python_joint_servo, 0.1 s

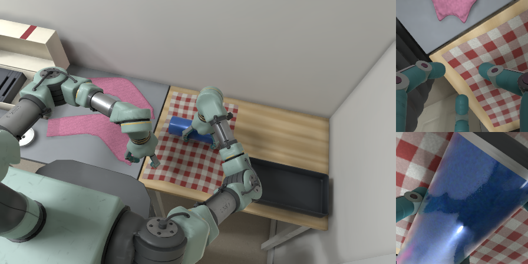R joints 44 28 -42 92 101 -133 -91, 514 -202 31, 0 6 -100, -100 0 0, 97, tips 0 -50 146, 51 30 145, -50 32 146. L joints 74 6 -89 114 -145 119 68, 342 -52 108, 0 0 -100, 100 1 0, 46, tips 0 31 146, 27 -16 146, -27 -15 146. Torso joints 402. Base. Camera -6 -287 1010, 48 9 -87, 26 -97 4
right.servo_j([0.768, 0.492, -0.736, 1.606, 1.760, -2.327, -1.581])
right.gripper.move(0.097)
right.move_thumb(0.000, -0.050, 0.146)
right.move_index(0.051, 0.030, 0.145)
right.move_middle(-0.050, 0.032, 0.146)
left.servo_j([1.288, 0.098, -1.549, 1.989, -2.535, 2.069, 1.187])
left.gripper.move(0.046)
left.move_thumb(0.000, 0.031, 0.146)
left.move_index(0.027, -0.016, 0.146)
left.move_middle(-0.027, -0.015, 0.146)
torso.move(0.402)
base.move(0.000, 0.000, 0.000)

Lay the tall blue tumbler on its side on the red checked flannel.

right.servo_j([0.753, 0.485, -0.728, 1.596, 1.733, -2.311, -1.604])
right.gripper.move(0.082)
right.move_thumb(0.000, -0.023, 0.140)
right.move_index(0.048, 0.016, 0.145)
right.move_middle(-0.047, 0.014, 0.145)
left.move_middle(-0.027, -0.016, 0.146)
